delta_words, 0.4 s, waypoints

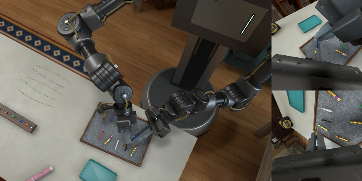R 14 945 257, 16 79 -59, 0 60 80, 6. L 53 934 266, -70 57 -42, -31 29 91, 11. Camera 1033, 4 90 44, 100 -5 0

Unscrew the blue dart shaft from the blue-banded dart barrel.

R right 1 tipaway 0 close 6 L left 2 up 4 away 2 tipnear 24 cw 19 tipright 14
